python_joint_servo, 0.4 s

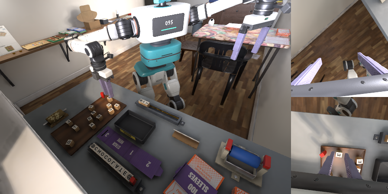R joints 111 113 -109 134 -95 97 -95, 240 -438 59, 0 0 -100, 89 46 0, 36. L joints 118 42 -102 90 -69 98 -133, 481 230 228, 0 0 -100, 0 -100 0, 128. Torso joints 283. Camera 873 -435 526, -71 25 -66, 39 92 -8
right.servo_j([1.943, 1.964, -1.894, 2.345, -1.657, 1.686, -1.653])
right.gripper.move(0.036)
left.servo_j([2.066, 0.733, -1.776, 1.568, -1.206, 1.704, -2.318])
left.gripper.move(0.128)
torso.move(0.283)

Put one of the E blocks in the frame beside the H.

right.servo_j([1.899, 1.965, -1.952, 2.335, -1.716, 1.603, -1.660])
